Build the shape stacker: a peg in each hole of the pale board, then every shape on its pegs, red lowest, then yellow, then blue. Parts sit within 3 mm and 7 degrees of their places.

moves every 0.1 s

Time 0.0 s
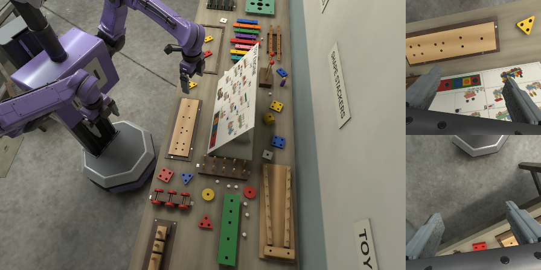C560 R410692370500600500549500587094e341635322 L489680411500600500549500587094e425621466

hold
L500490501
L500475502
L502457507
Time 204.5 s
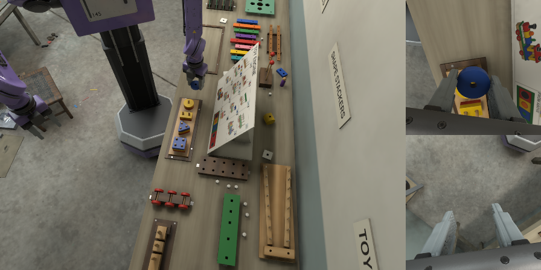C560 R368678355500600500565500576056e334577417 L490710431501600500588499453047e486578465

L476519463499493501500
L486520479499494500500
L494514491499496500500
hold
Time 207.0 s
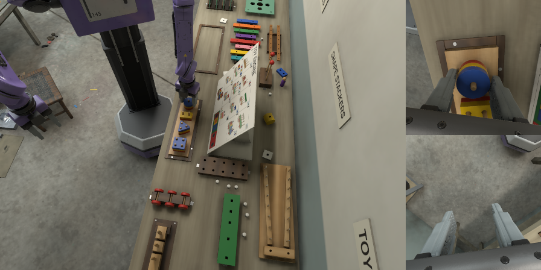C560 R368678355500600500565500576056e334577417 L483724421500600499592499460057e481591452

hold
hold
L501482501500498500500
L504464502500496500500
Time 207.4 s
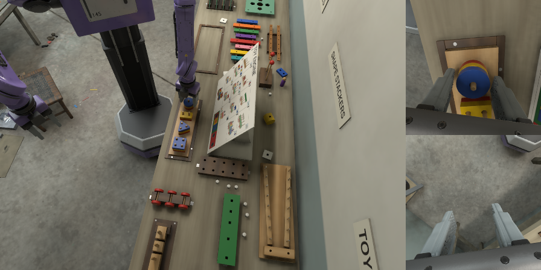C560 R368678355500600500565500576056e334577417 L483722421500600500592500461057e482590453

L512446504499494500500
L520439508499492500500
L530438511499492500500
L537441514499492500500
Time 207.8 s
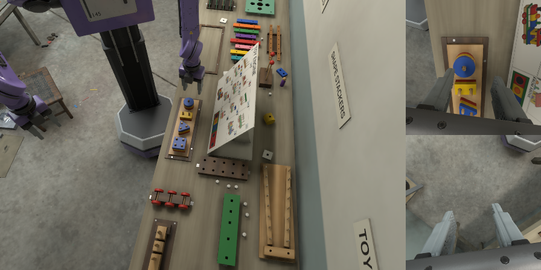C560 R368678355500600500565500576056e334577417 L490701423500600498595499469057e484574468

L544446516499492501500
L548450517499493501500
L552454518499493501500
L555456518499493500500e517491545
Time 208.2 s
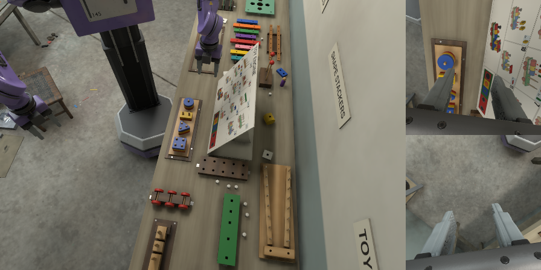C560 R368678355500600500565500576056e334577417 L507682429499600495598500478057e491566487

L557459518499493500500
L559461518499493500500
L561464517499493500500
L563467517499492500500
